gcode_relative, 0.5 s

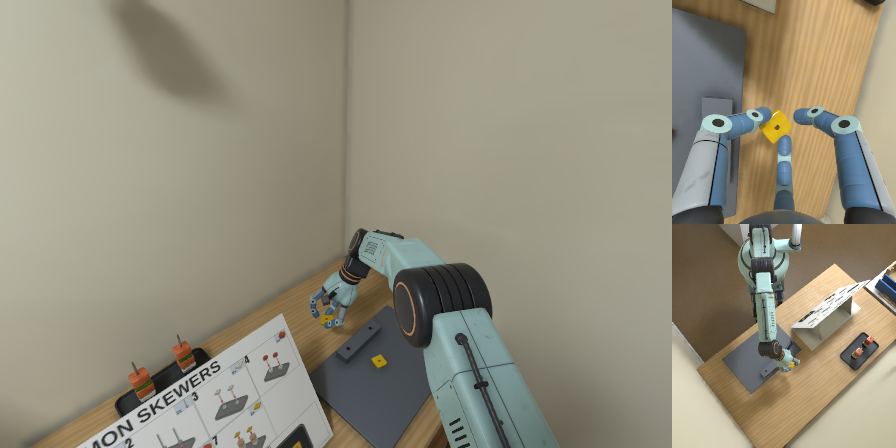R 689 88 112, 9 42 -90, 95 23 20, 32, tips 0 -25 146, 18 11 145, -22 14 146. Base. Camera 58 191 738, 86 -19 -47, -21 -98 0

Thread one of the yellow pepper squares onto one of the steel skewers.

G91 G1 X16.7 Y112.1 Z28.1 A-0.5 B-0.2 C-10.5 S15.0
M100 (thumb) 0.0 0.0 0.5
M100 (index) -0.6 -0.1 0.2
M100 (middle) 0.1 -0.3 0.9
